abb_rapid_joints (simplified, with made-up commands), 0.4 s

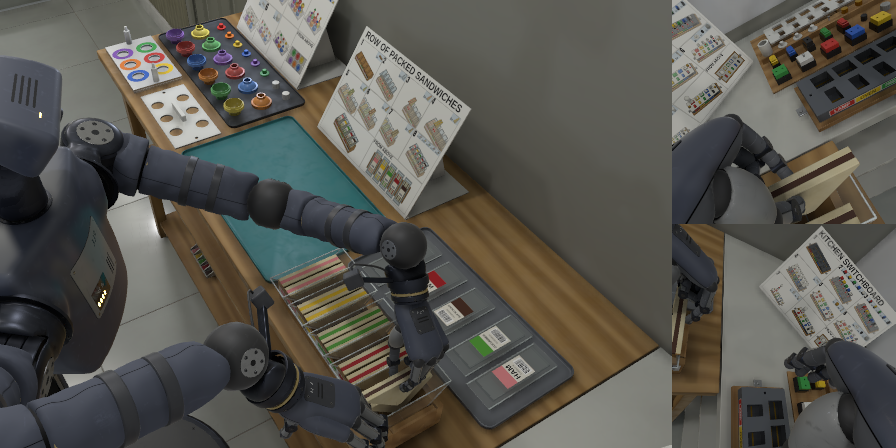R joints -15 131 24 121 96 -48 55, 492 -275 302, 0 0 -100, 100 0 0, 96, tips 15 -12 123, 21 106 124, 4 106 125, -13 107 122, -28 104 102. L joints 70 -1 -49 59 70 -77 -10, 604 -112 167, -21 -12 -97, -50 87 0, 7, tips 16 -31 124, 16 -61 125, 7 -45 63, -10 -43 56, -22 -42 51. Torso joints 700. Base. Camera 492 -704 1111, 1 71 -71, 100 -1 0
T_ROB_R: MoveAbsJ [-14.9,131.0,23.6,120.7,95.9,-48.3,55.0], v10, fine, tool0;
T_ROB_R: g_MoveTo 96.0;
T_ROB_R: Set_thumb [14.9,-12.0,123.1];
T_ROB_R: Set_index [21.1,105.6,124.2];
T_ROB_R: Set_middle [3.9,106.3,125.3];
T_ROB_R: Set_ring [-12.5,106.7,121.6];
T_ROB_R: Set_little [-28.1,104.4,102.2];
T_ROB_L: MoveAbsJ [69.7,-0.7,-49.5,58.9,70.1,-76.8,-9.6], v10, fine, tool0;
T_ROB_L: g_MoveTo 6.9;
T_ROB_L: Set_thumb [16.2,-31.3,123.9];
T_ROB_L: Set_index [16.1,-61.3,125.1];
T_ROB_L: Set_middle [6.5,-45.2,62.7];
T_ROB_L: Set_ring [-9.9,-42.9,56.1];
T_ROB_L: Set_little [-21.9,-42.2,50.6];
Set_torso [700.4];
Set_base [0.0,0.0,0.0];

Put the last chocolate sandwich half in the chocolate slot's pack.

T_ROB_R: MoveAbsJ [-14.9,131.1,23.7,120.7,95.9,-48.3,55.0], v10, fine, tool0;
T_ROB_L: MoveAbsJ [66.3,-1.0,-50.4,57.6,68.6,-73.6,-12.1], v100, fine, tool0;
T_ROB_L: g_MoveTo 0.0;
T_ROB_L: Set_thumb [17.2,-38.3,121.9];
T_ROB_L: Set_index [17.1,-54.3,123.1];
T_ROB_L: Set_middle [6.5,-44.5,62.4];
T_ROB_L: Set_ring [-10.0,-43.1,56.1];
T_ROB_L: Set_little [-21.5,-42.2,50.5];
Set_base [0.0,0.1,0.0];
